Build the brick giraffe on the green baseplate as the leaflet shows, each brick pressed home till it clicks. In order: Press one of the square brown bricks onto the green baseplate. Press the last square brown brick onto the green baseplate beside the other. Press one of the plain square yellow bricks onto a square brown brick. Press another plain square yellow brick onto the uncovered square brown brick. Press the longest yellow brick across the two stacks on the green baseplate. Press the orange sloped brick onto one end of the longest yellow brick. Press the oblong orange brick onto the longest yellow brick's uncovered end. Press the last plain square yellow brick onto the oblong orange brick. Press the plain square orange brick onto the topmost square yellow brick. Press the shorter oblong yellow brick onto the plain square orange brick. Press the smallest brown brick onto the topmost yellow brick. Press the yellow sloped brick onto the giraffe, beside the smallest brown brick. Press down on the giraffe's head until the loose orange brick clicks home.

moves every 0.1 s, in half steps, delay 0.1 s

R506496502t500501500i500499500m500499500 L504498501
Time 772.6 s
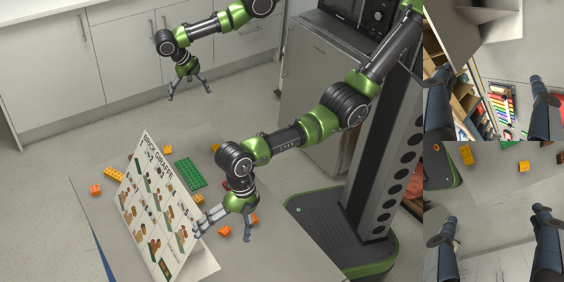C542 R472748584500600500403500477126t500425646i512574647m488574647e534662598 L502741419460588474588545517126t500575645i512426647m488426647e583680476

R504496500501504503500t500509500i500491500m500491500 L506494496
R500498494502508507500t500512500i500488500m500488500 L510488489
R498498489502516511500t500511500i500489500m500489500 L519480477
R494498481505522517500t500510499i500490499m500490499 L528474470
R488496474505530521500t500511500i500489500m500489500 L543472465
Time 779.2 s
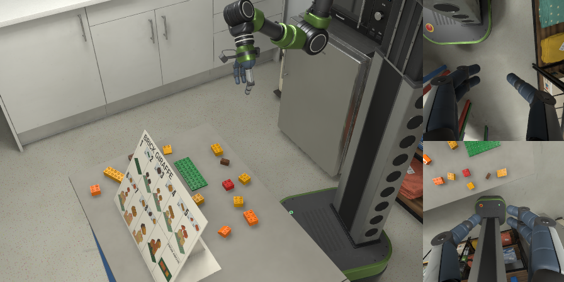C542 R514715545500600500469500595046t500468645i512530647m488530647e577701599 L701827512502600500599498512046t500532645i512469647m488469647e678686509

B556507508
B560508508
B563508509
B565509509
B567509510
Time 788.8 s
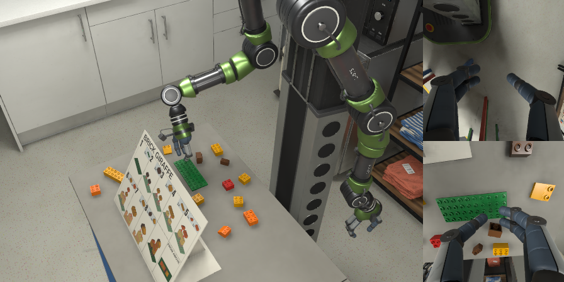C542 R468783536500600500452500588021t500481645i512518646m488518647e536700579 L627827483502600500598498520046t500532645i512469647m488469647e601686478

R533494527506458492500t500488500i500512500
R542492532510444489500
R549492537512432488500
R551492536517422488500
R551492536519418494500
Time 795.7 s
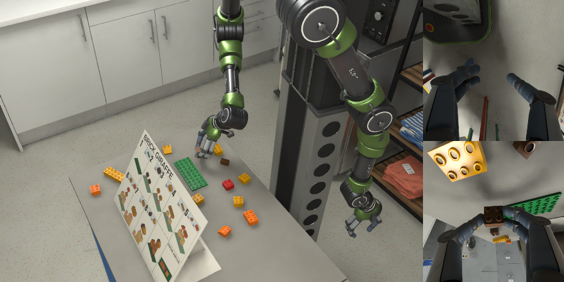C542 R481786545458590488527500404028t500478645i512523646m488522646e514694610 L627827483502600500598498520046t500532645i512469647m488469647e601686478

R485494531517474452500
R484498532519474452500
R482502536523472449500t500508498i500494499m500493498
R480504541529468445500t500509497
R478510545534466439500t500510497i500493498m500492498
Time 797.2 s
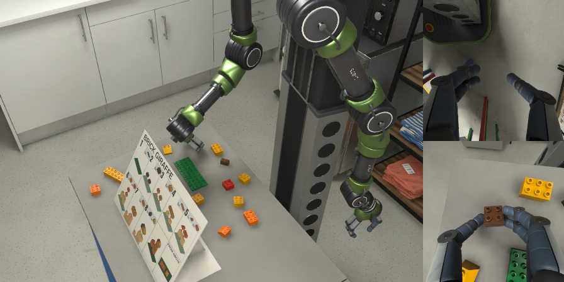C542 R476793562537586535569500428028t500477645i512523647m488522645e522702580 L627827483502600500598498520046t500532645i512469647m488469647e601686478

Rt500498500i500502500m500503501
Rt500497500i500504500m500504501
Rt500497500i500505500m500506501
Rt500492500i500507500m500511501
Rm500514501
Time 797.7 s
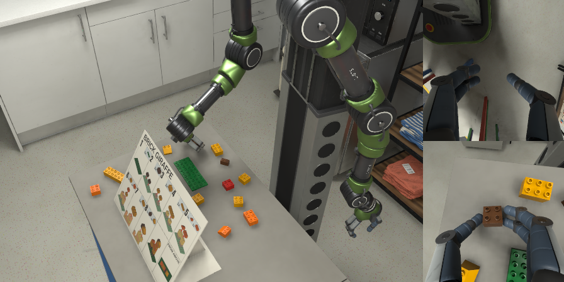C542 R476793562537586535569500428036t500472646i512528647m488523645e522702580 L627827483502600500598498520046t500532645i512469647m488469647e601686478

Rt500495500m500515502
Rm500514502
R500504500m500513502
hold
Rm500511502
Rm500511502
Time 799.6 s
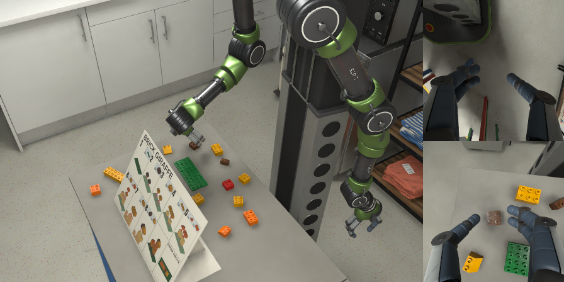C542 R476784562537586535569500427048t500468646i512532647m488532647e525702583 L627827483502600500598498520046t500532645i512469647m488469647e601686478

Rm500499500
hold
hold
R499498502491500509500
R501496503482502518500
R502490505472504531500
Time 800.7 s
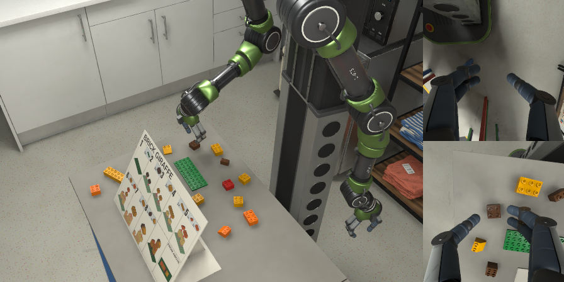C542 R476781562508599508567500425047t500468646i512532647m488532647e543693599 L627827483502600500598498520046t500532645i512469647m488469647e601686478

hold
R498504499495500506500
hold
hold
hold
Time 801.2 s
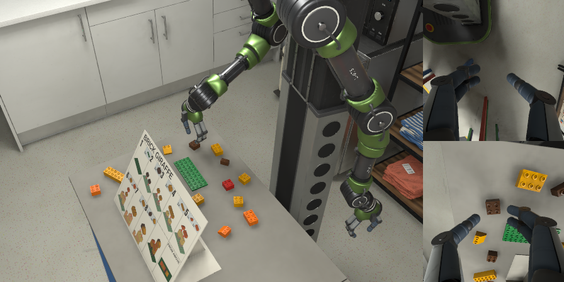C542 R476782562500600500566500425047t500468646i512532647m488531647e546691601 L627827483502600500598498520046t500532645i512469647m488469647e601686478

hold
hold
R498514499t500502500i500498500m500498500
R498528499t500508498i500494499m500494499
R497540501t500503499i500498499m500498499
R499544502t500509498i500493499m500493499
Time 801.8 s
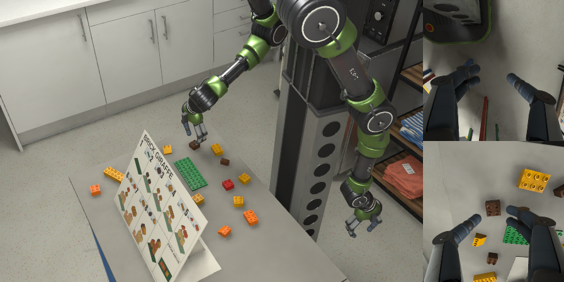C542 R476787562500600500566500425039t500472645i512528646m488528646e545692600 L627827483502600500598498520046t500532645i512469647m488469647e601686478

R499542502t500498501i500500501m500501501
R500534500t500502501i500497501m500497501
R498522499t500502501i500496500m500496500
Ri500495500m500495500
R498506499t500505500i500495500m500495500
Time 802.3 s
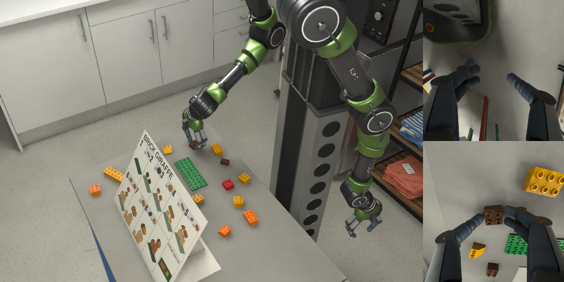C542 R476792562500600500566500425030t500476645i512523647m488523647e543693598 L627827483502600500598498520046t500532645i512469647m488469647e601686478

Rt500505500i500495500m500495500
Rt500504499i500496499m500497499
R500498500t500514494i500489496m500489496
R500490500t500523489i500482493m500482493
R502482501501502498500t500524489i500481493m500481493
R513476502501516498500t500524489i500479492m500479492
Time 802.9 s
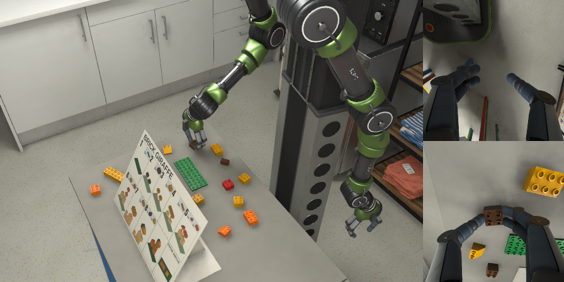C542 R476791562500600500566500425026t500479644i512522646m488522646e543693599 L627827483502600500598498520046t500532645i512469647m488469647e601686478

R527476504500534500500i500478492
R538474505500552500500
R542472505500566500500t500524490
R541470502501576498500
R538470499501582498500
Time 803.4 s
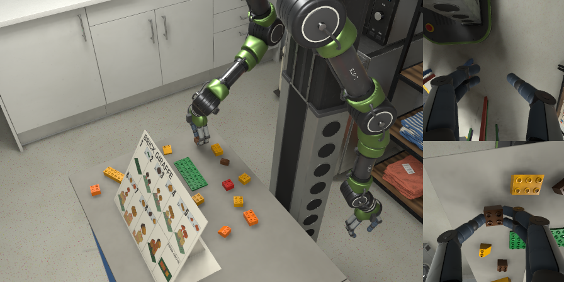C542 R483785563500600500534500406026t500479644i512522646m488522646e542692603 L627827483502600500598498520046t500532645i512469647m488469647e601686478

R529472494501586498500
R524474492501586498500
R517476488497586501500
R512478486494584504500
R506482483488584505500
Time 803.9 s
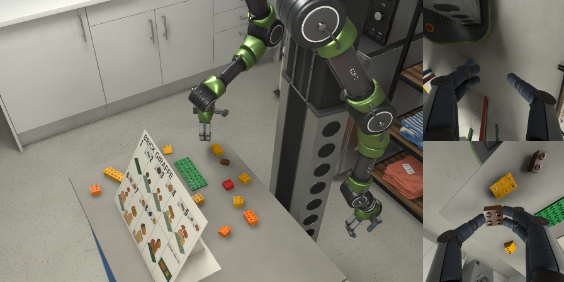C542 R489780562498600499472498404025t500479644i512522646m488522646e543693600 L627827483502600500598498520046t500532645i512469647m488469647e601686478

R502484483487584509500
R498486481487584509500
R494486479488584507500
R491488478488586505500
R487492476490586502500
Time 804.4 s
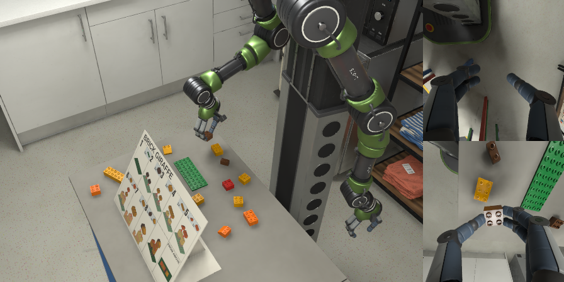C542 R489777558490599493426488434025t500479644i512522646m488522646e549692594 L627827483502600500598498520046t500532645i512469647m488469647e601686478

R484494474492586498500
R480494472494586495500
R477496471495586491500
R473498469497584487500
R468502466499584484500
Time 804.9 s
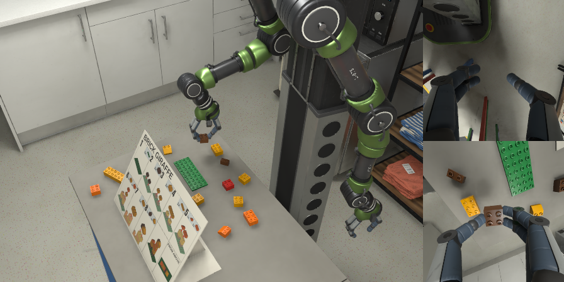C542 R485776552489599496401488492025t500479644i512522646m488522646e548694587 L627827483502600500598498520046t500532645i512469647m488469647e601686478

R462504464501582480500
R459508462500584482500
R457512461500584487500
R455516460499584493500
R451518458499582497500
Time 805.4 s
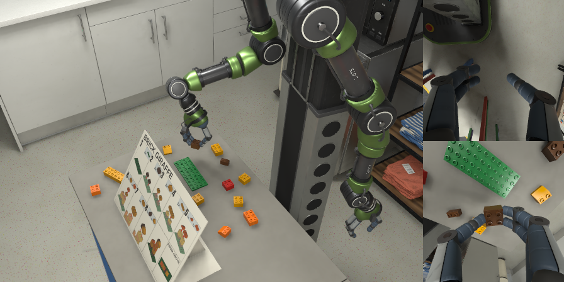C542 R477777544499600500414499551025t500479644i512522646m488522646e540698580 L627827483502600500598498520046t500532645i512469647m488469647e601686478

R452520461500576500500
R455522465500566500500
R469524473498548499500
R478524482498530499500
R487518491499516502500
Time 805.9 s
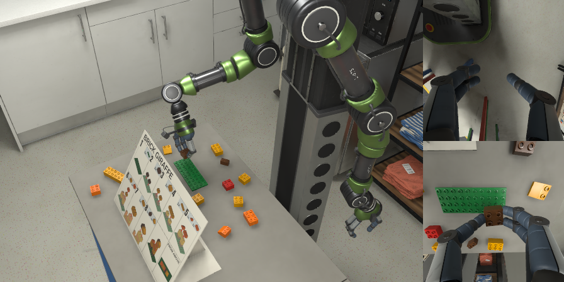C542 R468782537500600500450500587025t500479644i512522646m488522646e536700579 L627827483502600500598498520046t500532645i512469647m488469647e601686478

hold
hold
Rt500523491i500477491m500478492
hold
R500500500
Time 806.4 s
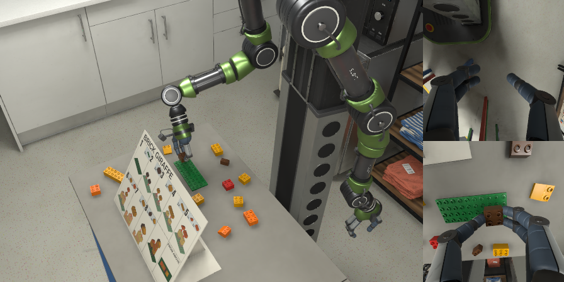C542 R467783536499600500453500588026t500479644i512521646m488521646e536700579 L627827483502600500598498520046t500532645i512469647m488469647e601686478

hold
hold
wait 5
R500508500502500501500
R501514498505500503500
R501522498
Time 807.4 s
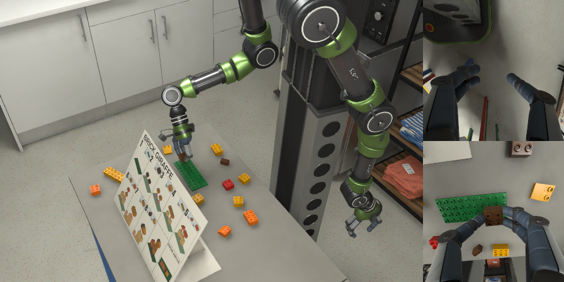C542 R468785536499600502453498588026t500479644i512521646m488521646e536700579 L627827483502600500598498520046t500532645i512469647m488469647e601686478

R501524498
R500524500
R498520499
R497516501
R498512499
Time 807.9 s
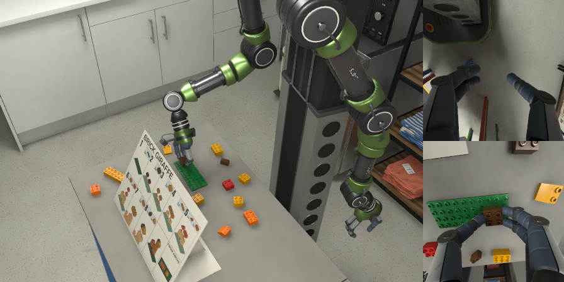C542 R468789536498600502453497588026t500479644i512521646m488521646e534700579 L627827483502600500598498520046t500532645i512469647m488469647e601686478

R500510500
R500510500
R500510500
R499514502
R501516503
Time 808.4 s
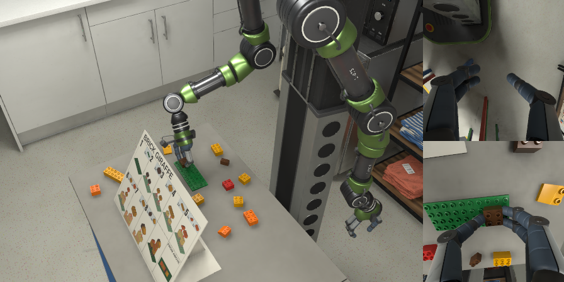C542 R468791536498600502453497588025t500479644i512521646m488521646e534700579 L627827483502600500598498520046t500532645i512469647m488469647e601686478

R501518503
R504520502
R503522504
Rt500525489i500480493m500480493
hold
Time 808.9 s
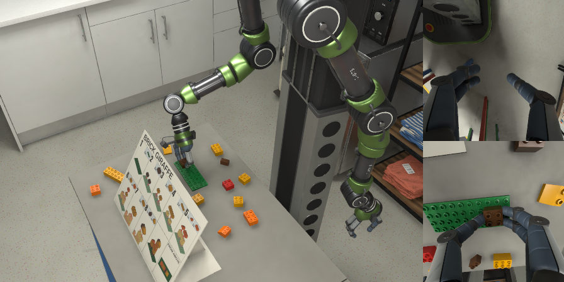C542 R468792536498600502453497588025t500479644i512521646m488521646e533700579 L627827483502600500598498520046t500532645i512469647m488469647e601686478

hold
R501514503t500519493i500484495m500484495
R501510503t500506498i500494499m500494499
R499506502t500499500i500501500m500500501
R500502500t500498500i500502500m500502500
R498500499t500497500i500503500m500503500
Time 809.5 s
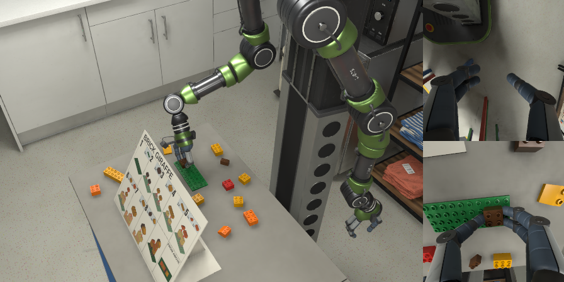C542 R468792536498600502453497588029t500477644i512523646m488523646e533700579 L627827483502600500598498520046t500532645i512469647m488469647e601686478

R498496499t500496501i500504500m500504500
R500482500t500491501i500507500m500507500
R497466501
R482452500500502500500t500495501
R461446498498504499500
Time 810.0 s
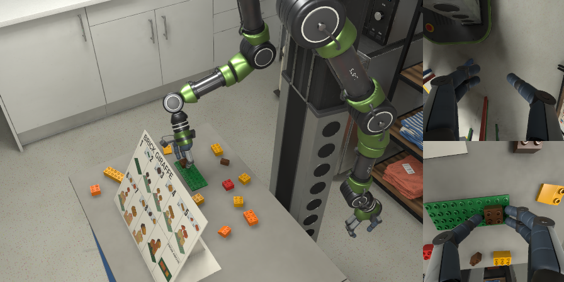C542 R467788536498600502453497588044t500469645i512530646m488530646e534700579 L627827483502600500598498520046t500532645i512469647m488469647e601686478

R430450497499506497500
R408458497499508497500
R392470498499508497500
R389482499498508499500
R398494499498506499500
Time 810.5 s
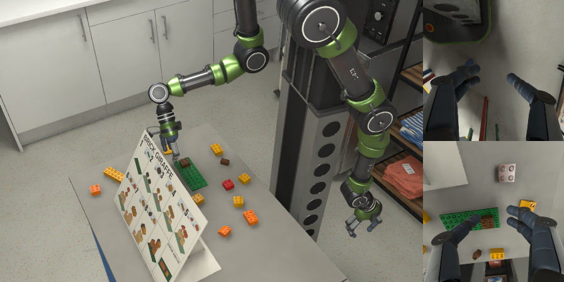C542 R451779535500600501457499590046t500468645i512531646m488531646e522703573 L627827483502600500598498520046t500532645i512469647m488469647e601686478

R416504499498506499500
R443516499498506499500
R467524499
R487520500
hold
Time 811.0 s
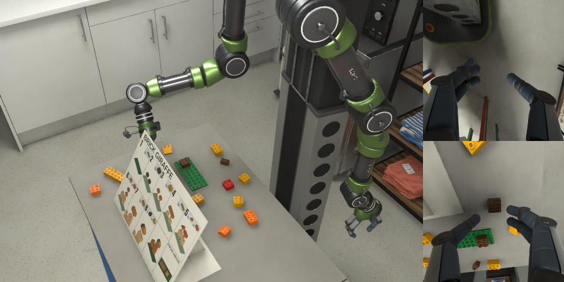C542 R437781535500600500461500592046t500468645i512531646m488531646e510703570 L627827483502600500598498520046t500532645i512469647m488469647e601686478

hold
R500502500
hold
hold
hold
R502514501t500502500i500498500m500498500
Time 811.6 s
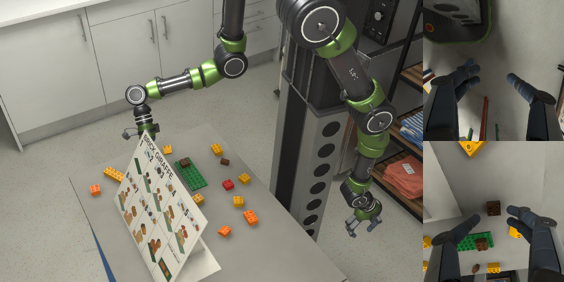C542 R437782535500600500461500592046t500468645i512531646m488531646e510703570 L627827483502600500598498520046t500532645i512469647m488469647e601686478

R504528502t500505499i500497500m500497500
R505540503t500502500i500498500m500498500
R503544504t500505499i500496500m500496500
R503542504t500499500i500499500m500499500
R502534501t500503500i500497500m500497500
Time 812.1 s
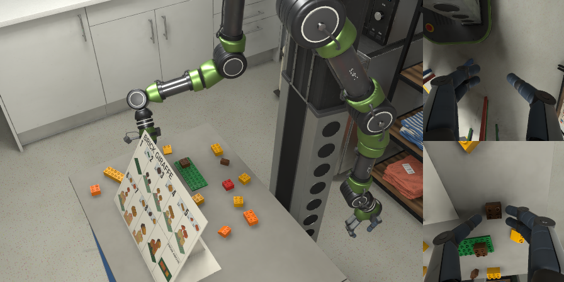C542 R437790536500600500461500592038t500473645i512527646m488527646e509703570 L627827483502600500598498520046t500532645i512469647m488469647e601686478

R500522500t500504500i500496500m500496500
R500512500t500509500
Rt500504500i500496500m500496500
R500504500t500504500i500496500m500496500
R500502500t500503499i500497499m500497499
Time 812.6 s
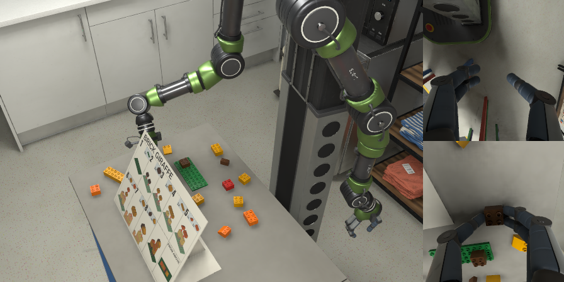C542 R437793536500600500461500592029t500478645i512523647m488523647e508703570 L627827483502600500598498520046t500532645i512469647m488469647e601686478

R500498500t500514495i500489497m500489497
R500492500t500523490i500482494m500482494
R503482499t500526488i500480493m500480493
R513470495i500479492m500479492
R529462490500498500500
R554460482500496500500
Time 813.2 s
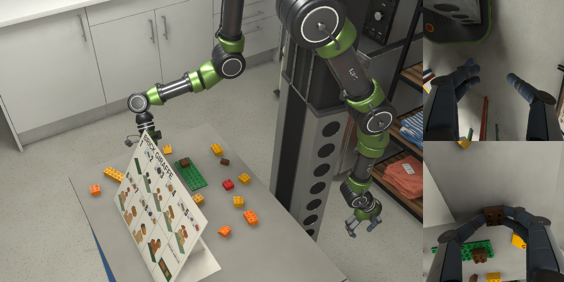C542 R439788535500600500461500592026t500480644i512523646m488523646e511703570 L627827483502600500598498520046t500532645i512469647m488469647e601686478

R575460474500494500500
R595464466500494500500
R606468461500494500500
R611474461500492500500
R608482462498492499500
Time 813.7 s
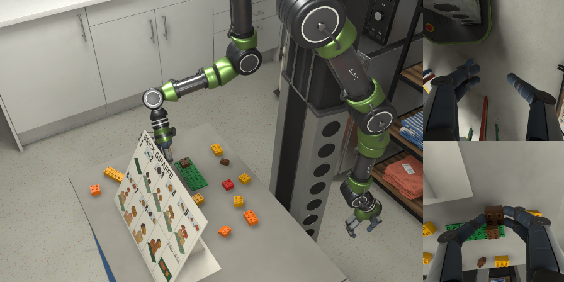C542 R456781529500600501457499590026t500480644i512523646m488523646e527702577 L627827483502600500598498520046t500532645i512469647m488469647e601686478

R597492465498494499500
R583504472498494499500
R556516481
R532524489
R512522495
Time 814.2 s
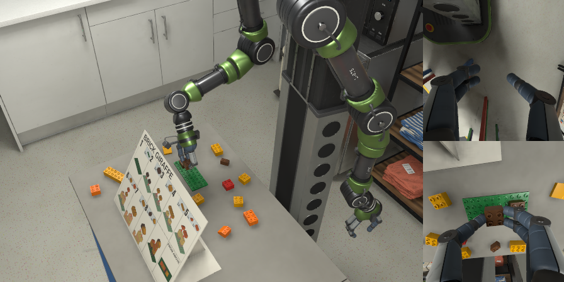C542 R474781523499600500453499588026t500480644i512523646m488523646e533700586 L627827483502600500598498520046t500532645i512469647m488469647e601686478

hold
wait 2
R500500500
hold
R500500500500498500500
Rt500523490
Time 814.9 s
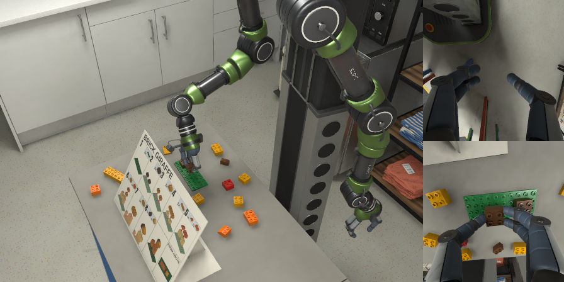C542 R475783522500600500453500588026t500480644i512523646m488523646e532700586 L627827483502600500598498520046t500532645i512469647m488469647e601686478

hold
hold
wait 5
R499508497504500502500
R500514496507500504500
R500522496
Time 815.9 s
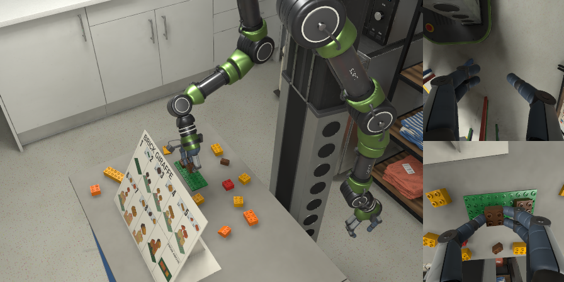C542 R475784522499600501452499588026t500480644i512523646m488523646e532700586 L627827483502600500598498520046t500532645i512469647m488469647e601686478

R501524498
R501524498
R500520500
R498516499
R498512499
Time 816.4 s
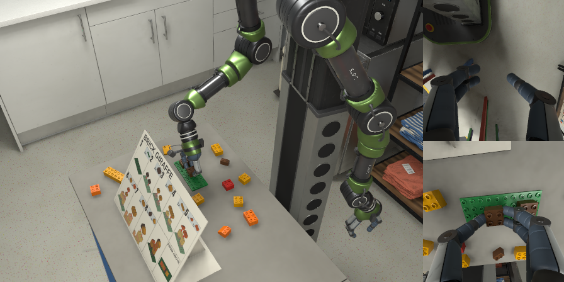C542 R475789522498600503452496588026t500480644i512523646m488523646e530700585 L627827483502600500598498520046t500532645i512469647m488469647e601686478

R500510500
R500510500
R500510500
R499512502
R501516503
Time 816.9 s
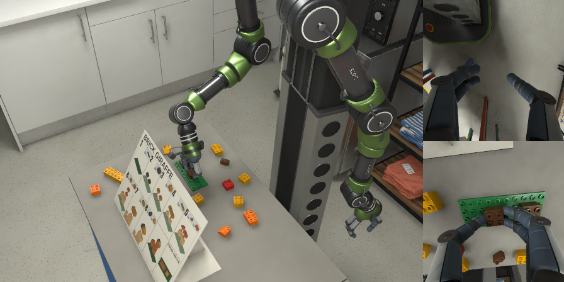C542 R475791522498600503452496588025t500480644i512523646m488523646e529700585 L627827483502600500598498520046t500532645i512469647m488469647e601686478

R501518503
R503520504
R503520504
Rt500524489
R503520504
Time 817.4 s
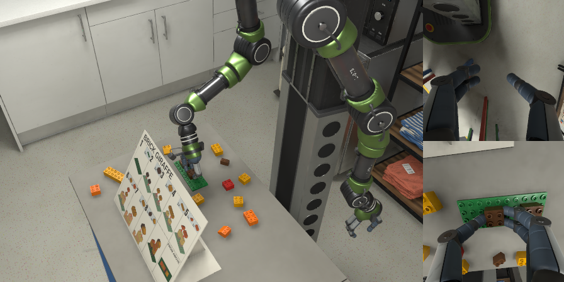C542 R476792521497600503452496588025t500481643i512523646m488523645e529700585 L627827483502600500598498520046t500532645i512469647m488469647e601686478

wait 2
R502514505t500518493i500484495m500484495
R501508503t500506498i500494499m500494499
R499504502t500499500i500501500m500501500
R500502500t500498500i500502500m500502500
R500500500t500497500i500503500m500503500
